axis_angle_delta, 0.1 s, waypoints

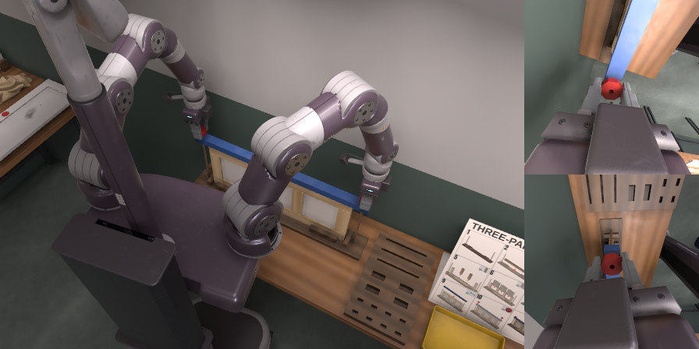R 360 -422 270, 0 -1 -100, -100 2 0, 36. L 457 151 271, 0 0 -100, -100 1 0, 36. Base. Camera -400 -393 1276, 58 22 -78, 34 -94 -2

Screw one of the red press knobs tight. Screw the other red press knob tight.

right position: 0.0 0.2 0.0; rotation: 0.01 -0.02 -1.00 32.0; gripper: 5.0
left position: 0.0 0.1 -0.1; rotation: -0.01 0.01 -1.00 32.1; gripper: 5.1
base: 0.0 0.1 0.0
